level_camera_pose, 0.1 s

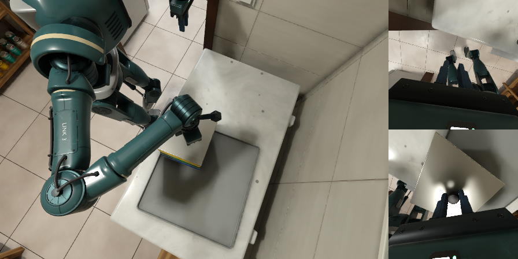R -11 619 179, 0 100 1, 40 1 -92, 27. L -32 571 609, 0 100 -1, -37 -1 -93, 22. Base. Camera 779, 2 95 30, 100 -2 0
R497655295500600501540501408027 L492643402500600499463499407022 B500500500

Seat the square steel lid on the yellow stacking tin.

R497655295500600501540501408041
